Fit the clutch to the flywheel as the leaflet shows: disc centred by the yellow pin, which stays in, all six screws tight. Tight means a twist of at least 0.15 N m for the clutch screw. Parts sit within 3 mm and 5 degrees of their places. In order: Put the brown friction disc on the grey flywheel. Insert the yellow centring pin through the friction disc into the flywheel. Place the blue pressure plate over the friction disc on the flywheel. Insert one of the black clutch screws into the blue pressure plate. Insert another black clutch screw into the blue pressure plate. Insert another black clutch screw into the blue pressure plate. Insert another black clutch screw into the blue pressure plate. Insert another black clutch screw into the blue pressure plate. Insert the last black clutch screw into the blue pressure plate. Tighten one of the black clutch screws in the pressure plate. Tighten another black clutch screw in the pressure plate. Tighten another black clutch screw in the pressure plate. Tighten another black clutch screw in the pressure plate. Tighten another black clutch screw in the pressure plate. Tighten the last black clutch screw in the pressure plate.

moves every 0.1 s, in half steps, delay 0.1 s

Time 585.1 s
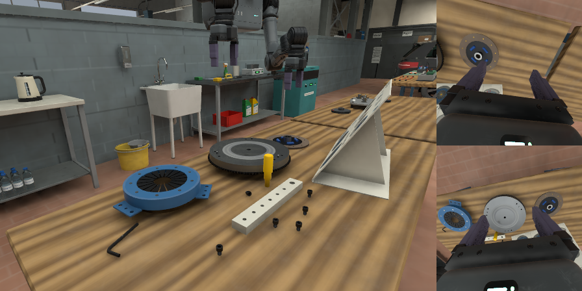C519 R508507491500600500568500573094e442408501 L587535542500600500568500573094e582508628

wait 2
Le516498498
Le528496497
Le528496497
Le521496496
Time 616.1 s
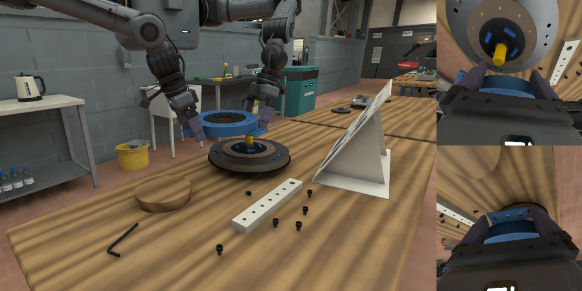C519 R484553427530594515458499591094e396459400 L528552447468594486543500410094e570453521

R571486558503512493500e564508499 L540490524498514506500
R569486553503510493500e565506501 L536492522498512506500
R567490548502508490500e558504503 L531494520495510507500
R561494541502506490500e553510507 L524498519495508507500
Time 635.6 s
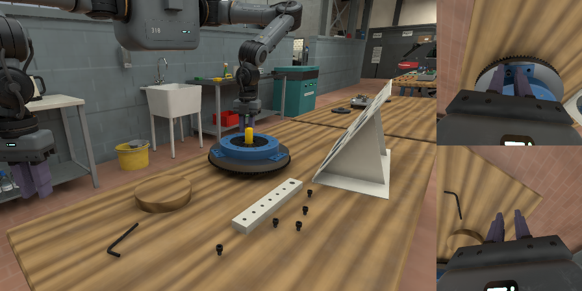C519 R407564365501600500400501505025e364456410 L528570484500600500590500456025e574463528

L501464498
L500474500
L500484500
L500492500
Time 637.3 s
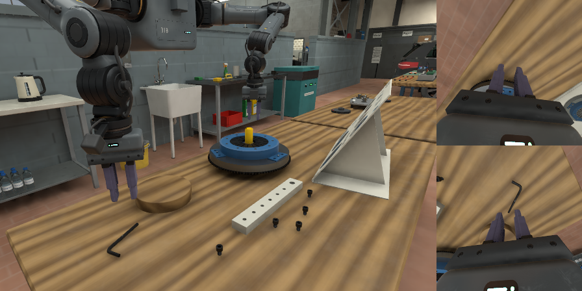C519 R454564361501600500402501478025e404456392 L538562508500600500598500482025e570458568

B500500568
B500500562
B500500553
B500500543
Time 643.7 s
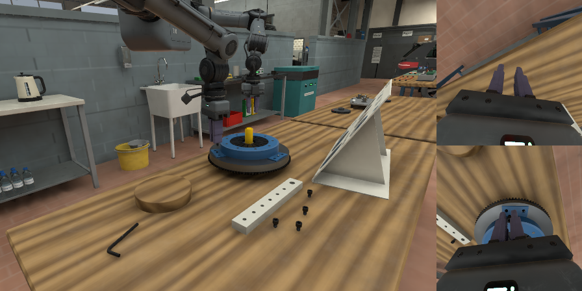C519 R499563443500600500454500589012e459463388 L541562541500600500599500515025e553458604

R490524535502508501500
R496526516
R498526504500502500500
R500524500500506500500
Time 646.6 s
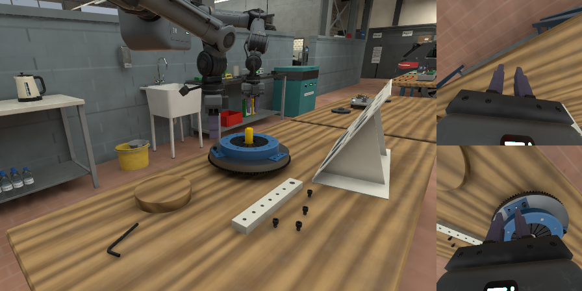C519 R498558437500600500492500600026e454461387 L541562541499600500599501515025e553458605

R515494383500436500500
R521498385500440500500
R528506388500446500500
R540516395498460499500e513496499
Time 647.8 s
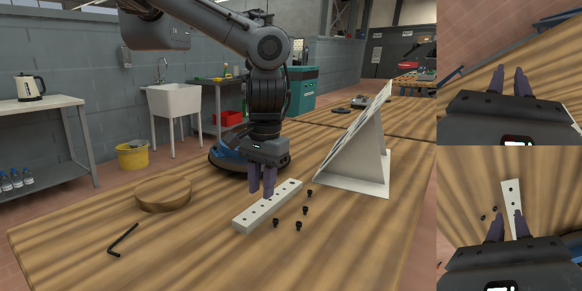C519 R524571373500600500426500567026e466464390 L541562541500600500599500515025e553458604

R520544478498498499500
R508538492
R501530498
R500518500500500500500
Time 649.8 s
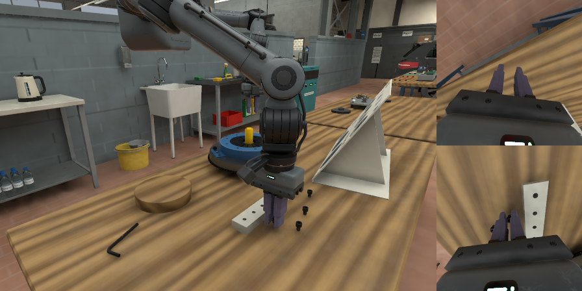C519 R530584365500600500425500566011e477472396 L541562541500600500599500515025e553458604

R487450536
R477446560
R466446579502502501500e437458473
R462446595
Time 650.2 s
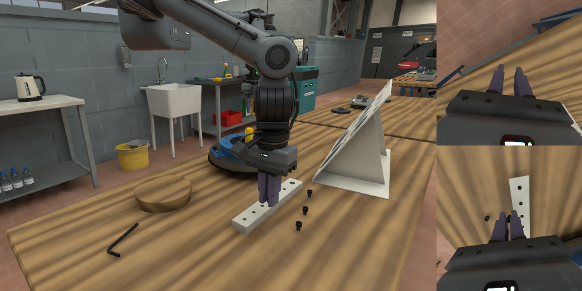C519 R527574372500600499425501566011e467465390 L541562541499600500599501515025e553458605

R459450602
R457458606501502503500
R457466606
R456480608
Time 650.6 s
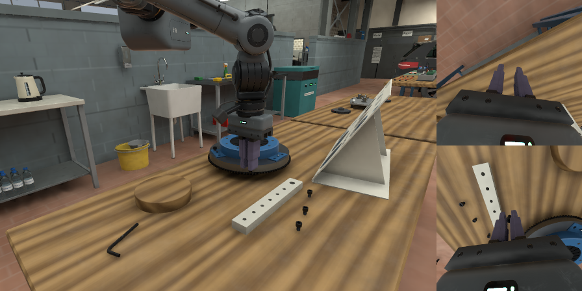C519 R518563394500600499426501567011e454459387 L541562541499600500599501515025e553458604

R453492610502502501500
R454502613
R456508609
R460516600e534510508
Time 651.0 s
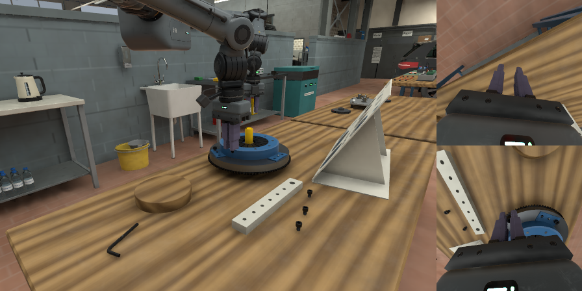C519 R510560415500600500427500568011e451460386 L541562541499600500599501515025e553458604

R467522584500502500500
R478526558
R484532537
R493530517
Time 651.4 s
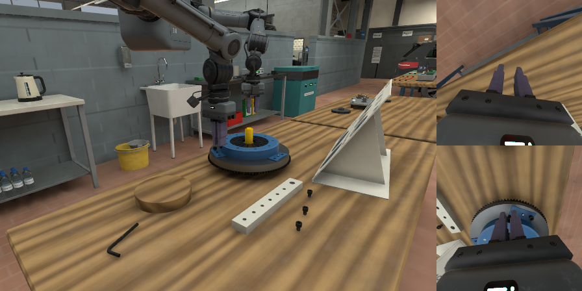C519 R502564437500600499427501569011e458463388 L541562541500600500599500515025e553458604

R498526504
R500522500500504500500
R500520500500512500500
R500514500500530500500
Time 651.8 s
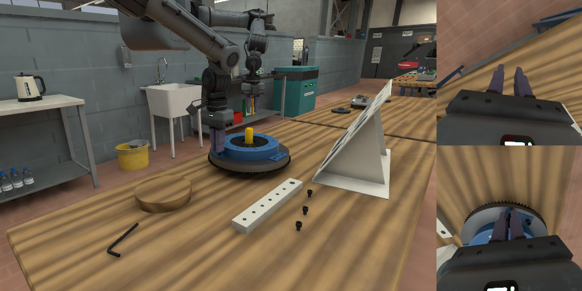C519 R501570439500600500428500569011e460466389 L541562541500600500599500515025e553458604

R499510502500546500500
R501504503501558498500
R501504503500560500500
R501504503500548500500
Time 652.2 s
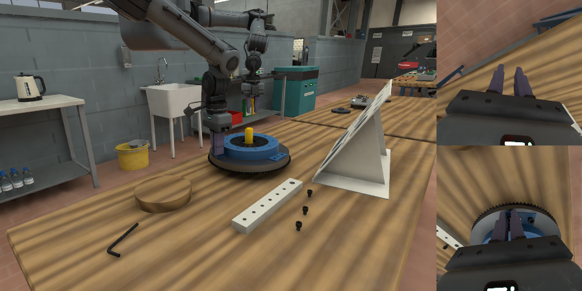C519 R500572439500600500454500589011e460467389 L541562541499600500599501515025e553458604

R502504501500532500500e501498498
R502504501501516498500
hold
hold
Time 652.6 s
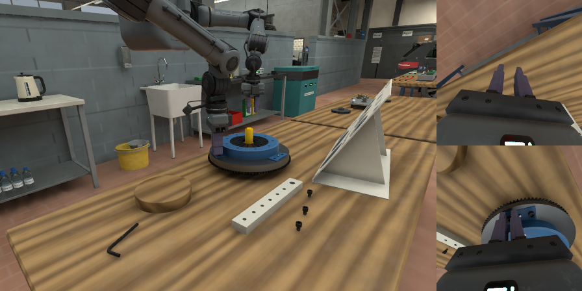C519 R500572439500600500478500597011e460467389 L541562541499600500599501515025e553458604

R503504499500500500514
hold
hold
hold
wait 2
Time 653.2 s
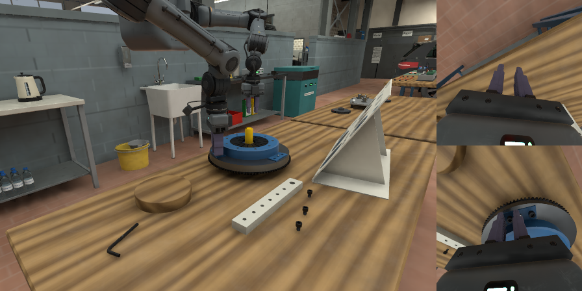C519 R500573439500600500478500598025e460468389 L541562541499600500599501515025e553458604

hold
hold
R500490500
R501476498
R503460493500498500500
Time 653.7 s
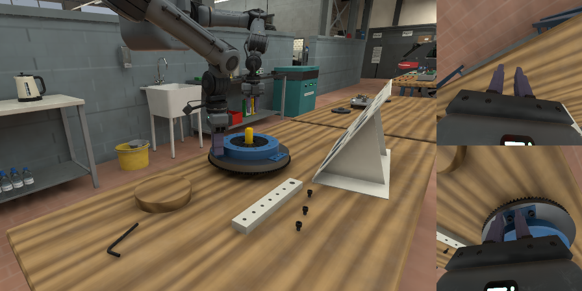C519 R500571439500600500478500598025e460467389 L541562541499600500599500515025e553458604

R508450486500494500500
R519454467499484502500
R531466443499474502500
R543486418500464500500
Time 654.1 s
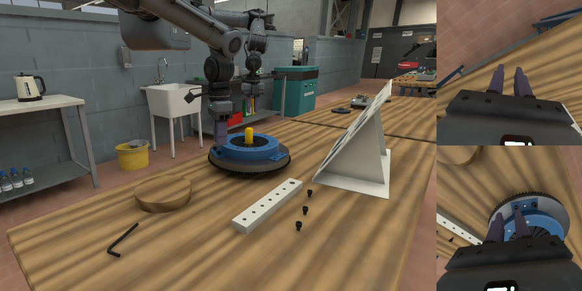C519 R503562436500600500472500596025e457463387 L541562541499600500599501515025e553458605

R554502403500456500500
R557512396500452500500e504490500
R561514393500452500500
R559516392498452499500
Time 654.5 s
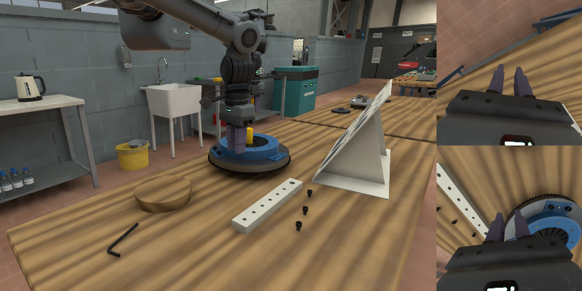C519 R515562412499600500440499580025e455460387 L541562541500600500599500515025e553458605

R558520394498450499500
R557526396500452500500
R558528394501452498500
R558530394499452497500e568508525
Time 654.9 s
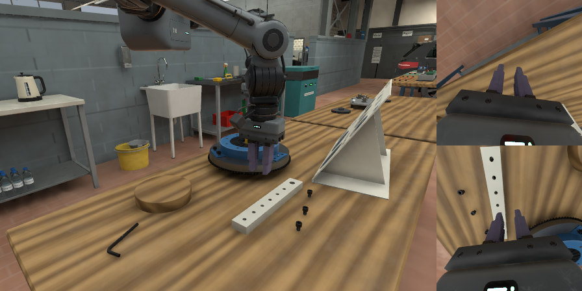C519 R528567389499600501415499553025e463461389 L541562541500600500599500515025e553458604

R556534398498454499500
R552536409498458499500
R543542425498464499500
R529542447498474499500
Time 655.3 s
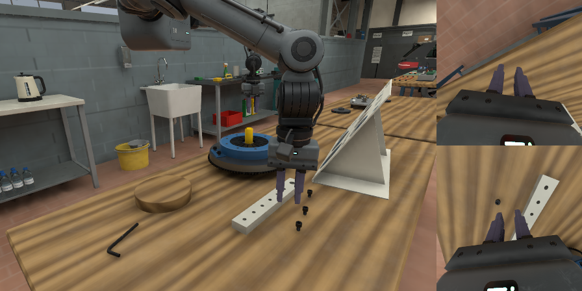C519 R539574367500600501403499522025e481466396 L541562541500600500599500515025e553458604

R517542470498484499500
R508536486e533542540
R503530497
R501520498
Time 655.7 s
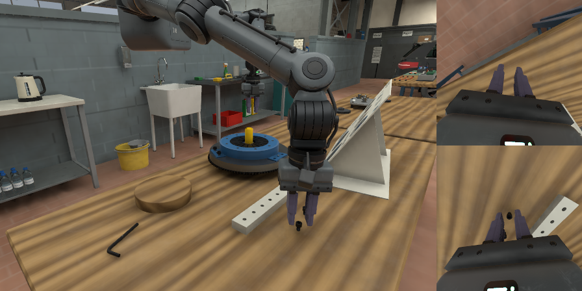C519 R543581361500600500401500512025e494477409 L541562541500600500599500515025e553458604

R500512500
R500506500
hold
hold
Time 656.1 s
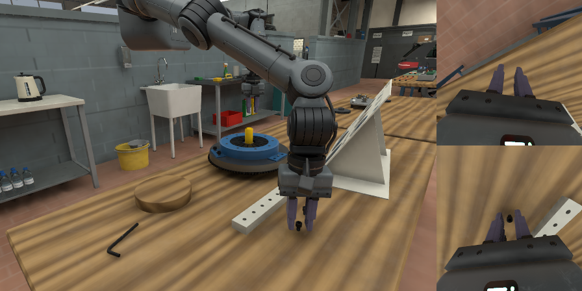C519 R543584361500600500401500512025e495480411 L541562541499600500599500515025e553458604

R500500500500500500475
hold
hold
hold
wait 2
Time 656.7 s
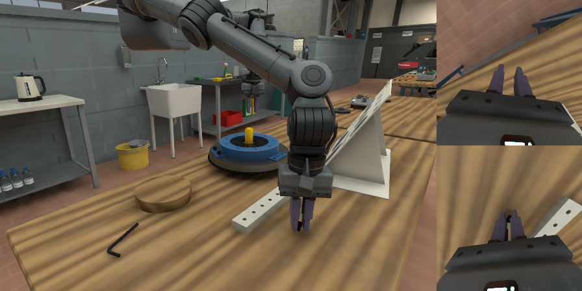C519 R543584361500600500401500512012e495480411 L541562541499600500599501515025e553458604

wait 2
R500490500
R500478504500498500500
R498466519500490500500
R501458539500482500500
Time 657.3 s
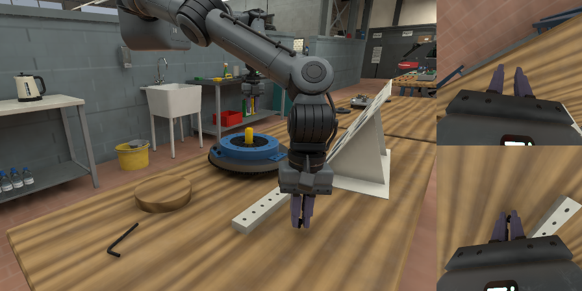C519 R543582362500600500401500512011e493477408 L541562541499600500599500515025e553458605

R502452566500470500500
R502454592502460501500
R503460610502452501500
R503468616502448501500
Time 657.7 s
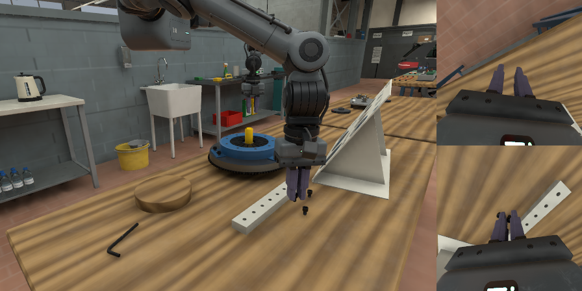C519 R543574372500600499400500494011e483464398 L541562541499600500599501515025e553458605

R502472618502448501500e498466495
R503476621502448501500
R503480621500446500500
R502484618500446500500
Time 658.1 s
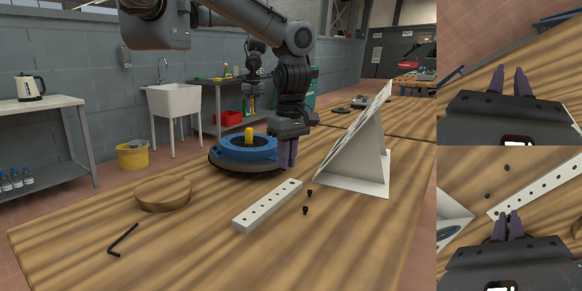C519 R544566401501600500412500452011e482457396 L541562541499600500599501515025e553458605

R503492606501452503500
R504502588501460503500
R501514564502474501500
R500524537501484498500
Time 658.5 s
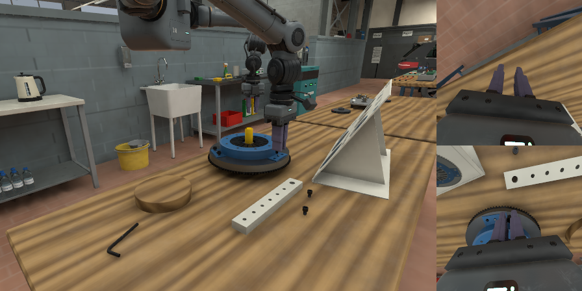C519 R545564424500600500435499424011e488455400 L541562541499600500599500515025e553458604

R499526517
R500526504
R500522500500506500500
R500520500500512500500
